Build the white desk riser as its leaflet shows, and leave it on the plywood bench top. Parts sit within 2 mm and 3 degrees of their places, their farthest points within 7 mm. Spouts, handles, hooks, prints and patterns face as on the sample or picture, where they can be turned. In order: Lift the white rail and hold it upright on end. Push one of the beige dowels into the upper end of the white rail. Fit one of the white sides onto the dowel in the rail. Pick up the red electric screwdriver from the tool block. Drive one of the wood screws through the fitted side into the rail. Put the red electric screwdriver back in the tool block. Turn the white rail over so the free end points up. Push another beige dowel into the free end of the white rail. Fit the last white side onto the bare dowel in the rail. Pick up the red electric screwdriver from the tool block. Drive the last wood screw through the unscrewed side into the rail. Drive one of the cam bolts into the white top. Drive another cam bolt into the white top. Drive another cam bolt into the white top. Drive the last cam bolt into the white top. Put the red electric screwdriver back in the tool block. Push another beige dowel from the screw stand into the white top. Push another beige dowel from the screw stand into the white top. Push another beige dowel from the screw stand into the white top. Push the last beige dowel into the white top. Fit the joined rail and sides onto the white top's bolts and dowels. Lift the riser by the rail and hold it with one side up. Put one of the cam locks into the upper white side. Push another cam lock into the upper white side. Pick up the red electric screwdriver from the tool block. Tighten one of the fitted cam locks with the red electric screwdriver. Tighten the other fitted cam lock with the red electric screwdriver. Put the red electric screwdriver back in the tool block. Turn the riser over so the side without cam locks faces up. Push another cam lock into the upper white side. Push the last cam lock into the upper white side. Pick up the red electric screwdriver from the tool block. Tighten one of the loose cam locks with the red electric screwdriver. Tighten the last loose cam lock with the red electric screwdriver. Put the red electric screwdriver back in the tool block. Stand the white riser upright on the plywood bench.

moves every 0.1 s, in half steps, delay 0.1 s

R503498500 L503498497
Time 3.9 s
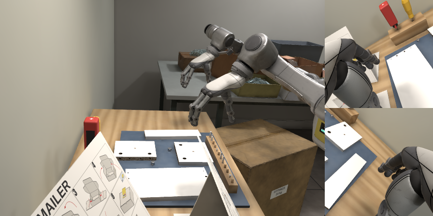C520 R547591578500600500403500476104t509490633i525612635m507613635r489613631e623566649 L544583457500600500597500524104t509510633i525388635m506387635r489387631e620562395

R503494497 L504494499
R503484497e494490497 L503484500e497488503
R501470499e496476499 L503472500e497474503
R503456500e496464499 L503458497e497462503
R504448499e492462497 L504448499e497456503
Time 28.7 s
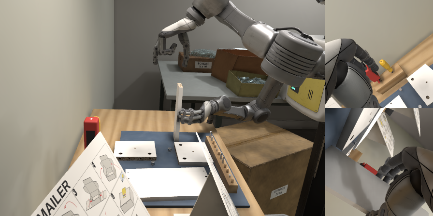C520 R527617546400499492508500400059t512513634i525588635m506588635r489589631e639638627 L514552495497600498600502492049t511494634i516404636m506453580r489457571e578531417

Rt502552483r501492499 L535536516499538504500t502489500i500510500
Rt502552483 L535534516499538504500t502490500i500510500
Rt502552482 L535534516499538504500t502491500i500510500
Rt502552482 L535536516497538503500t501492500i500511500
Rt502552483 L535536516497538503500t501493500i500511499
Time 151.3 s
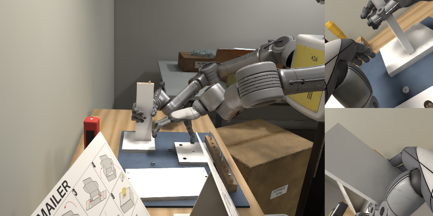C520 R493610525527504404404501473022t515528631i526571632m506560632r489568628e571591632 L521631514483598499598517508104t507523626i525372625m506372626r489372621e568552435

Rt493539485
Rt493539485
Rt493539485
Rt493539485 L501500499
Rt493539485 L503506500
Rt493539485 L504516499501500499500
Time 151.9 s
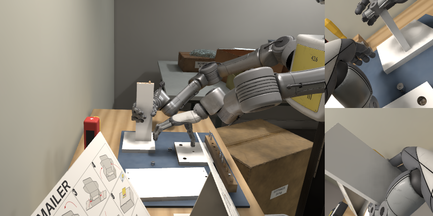C520 R493610525527504404404501473022t515528631i526571632m506560632r489568628e571591632 L521632514482598498598518508104t507523626i525372625m506372626r489372621e568553435

Rt493539485 L506522497e500514503
Rt493539485 L506526497e500514503
Rt493539485 L503520497
Rt493539485 L499512493
Rt493539485 L495506489
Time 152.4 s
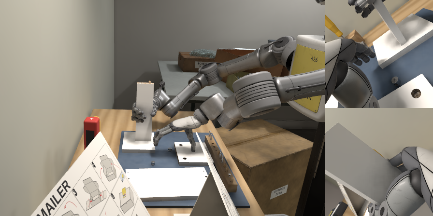C520 R493610525527504404404501473022t515528631i526571632m506560632r489568628e571591633 L522638514483599499598517508104t507523626i525372625m506372626r489372621e568557436

Rt493539485 L493504484t500503499
Rt493539485 L490504481
Rt493539485 L490504481
Rt493539485 L492502483t500502499
Rt493539485 L493500487
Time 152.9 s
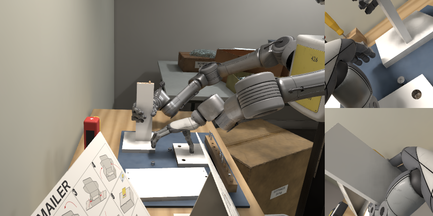C520 R493610525527504404404501473022t515528631i526571632m506560632r489568628e571591633 L520638510484599499598516508104t507525626i525372625m506372626r489372621e569556433

Rt493539485 L496488493
Rt493539485 L499478496
Rt493539485 L500472497
Rt493539485 L501476499t500501500e500482497
Rt493539485 L501484499e499488501
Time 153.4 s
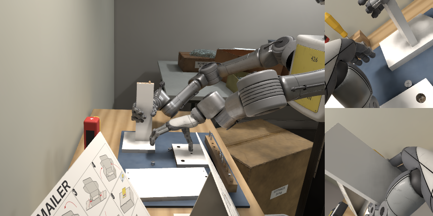C520 R493610525527504404404501473022t515528631i526571632m506560632r489568628e571591633 L519634509483599499598517508104t507525626i525372625m506372626r489372621e569553431

Rt493539485 Le499492501
Rt493539485
Rt493539485
Rt493539485m500495499 L503498500t500499500i500501500m500501500r500500501
Rt493539485 L511500500500500497500
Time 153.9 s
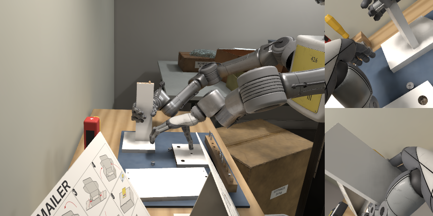C520 R493610525527504404404501473022t515528631i526571632m506560633r489568628e571591633 L519633509483598499598517508104t507526626i525373625m506372626r489372621e569552432

Rt493539485 L524500502500498494500
Rt493539485 L544498505502498490500
Rt493539485 L559498507502498487500
Rt493539485 L568500507502498484500e500494500
Rt493539485 L568500507500498483500e497490506
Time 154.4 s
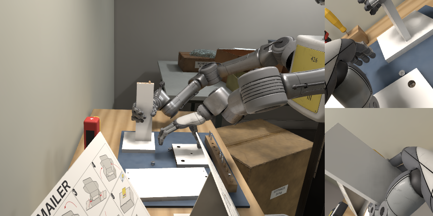C520 R493610525527504404404501473022t515528631i526571632m507561633r489568628e571591633 L529633511490599500599510509104t507525626i525374625m506373626r489372622e569552431

Rt493539485 L551500507499500487500
Rt493539485 L534500503500500492500
Rt493539485 L516498502
Rt493539485
Rt493539485
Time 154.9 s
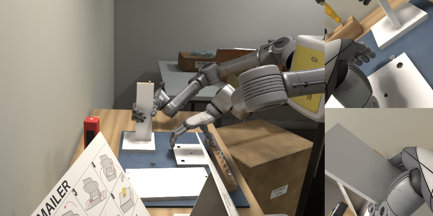C520 R493610525527504404404501473022t515528631i526571632m507561633r489568628e571591633 L538633512498600500599502510104t507525626i525374625m506373626r489372622e569551431

Rt493539485 L501498499
Rt493539485 L501500499
Rt493539485 L500508497
Rt493539485m499494498 L499520499
Rt493539485 L497530497
Rt493539485 L497534497
Rt493539485 L499532499e500520506
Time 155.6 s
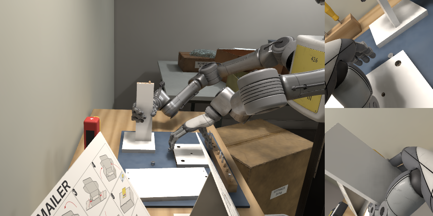C520 R493610525527504404404501473022t515528631i526571632m506561633r489568628e571591633 L538638512498600500599502510104t507525626i525374625m506373626r489372622e570555432

Rt493539485 L501528499
Rt493539485 L503520500
Rt493539485m500493497 L501512499
Rt493539485 L501506499
Rt493539485m500494498
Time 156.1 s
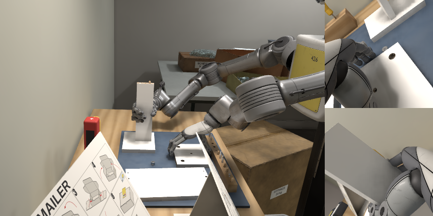C520 R493610525527504404404501473022t515528631i526571632m507560633r489568628e571591632 L537644512498600500599502510104t507525626i525374625m506373626r489372622e570558432

Rt493539485
Rt493539485
Rt493539485 Lt500498500m500501501r500503502
Rt493539485 Lt501495502i500503503m500504504r500506504
Rt493539485 Lt501495502r500506504
Rt493539485 Lt500501500i500504504m500505504r500506503
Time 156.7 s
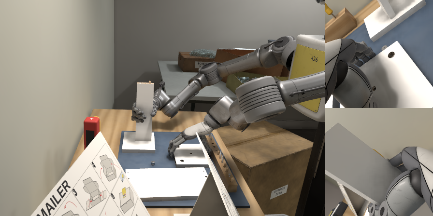C520 R493610525527504404404501473022t515528631i526571632m507560633r489568628e571591632 L538644512498600500599502510104t507522627i525375627m506375629r489376625e570559432

Rt493539485 Li500506503m500506503r500501500
Rt493539485 Li500501500m500507503
Rt493539485 Lt500497501i500504501m500501500
Rt493539485 Lt500491504i500505503m500502500
Rt493539485 Lt500486505i500509504m500504500r500501500
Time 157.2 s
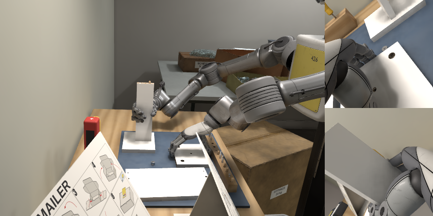C520 R493610525527504404404501473022t515528631i526571632m507560633r489568628e571591632 L537644512498600500599502510104t507524626i525378629m506379632r489378626e570559432

Rt493539485 Lt500484505i500510504m500505501
Rt493539485 Lt499485505
Rt493539485 Lt499486504m500505501
Rt493539485 Lt499486504i499510503
Rt493539485 Lt499486504
Rt493539485 Lt499486505
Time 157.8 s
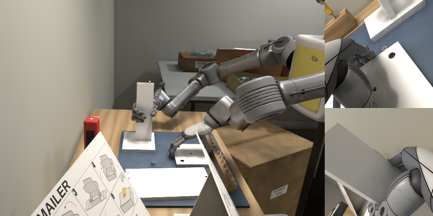C520 R493610525527504404404501473022t515528631i526571632m507560633r489568628e571591632 L538644512498600500599502510104t507521627i525379630m507379631r489378626e570559432

Rt493539485 Lt499486504
Rt493539485i498488498 Lt499486504
Rt493539485 L501498499t499486505
Rt493539485 L501494499t499487504
Rt493539485i499486497 L501486499t499486504
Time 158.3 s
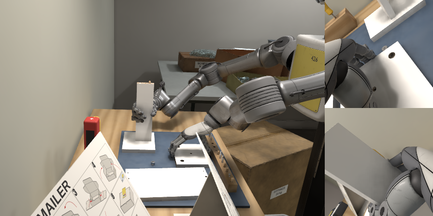C520 R493610525527504404404501473022t515528631i525572633m507560633r489568628e571591632 L538644512498600500599502510104t507522627i525379630m507380631r489378626e570558432

Rt493539485 L501470499t499486505
Rt493539485 L500454500t499486504
Rt493539484i498487497 L499438499t499486504e497452497
Rt493539484 L497426500t499486504i499508503e497442497
Rt493539485 L489414500t499487504i499509503e500432492
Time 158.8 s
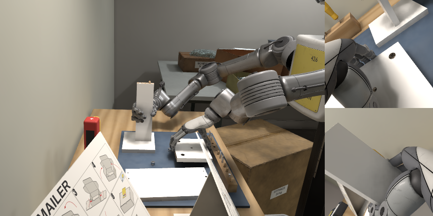C520 R493610524527504404404501473022t515528631i525571632m507560633r489568628e571591633 L537634511498600500599502510104t507521627i525379630m507379631r489378626e569549431

Rt493538485 L477404497t499487504e506430492
Rt493539485 L469400497t499487504e507426493
Rt493539485 L463396496500502500500t499487504e511422492
Rt493539485 L462392498t499487504e513422496
Rt493539485 L463396496t499487504e514430500
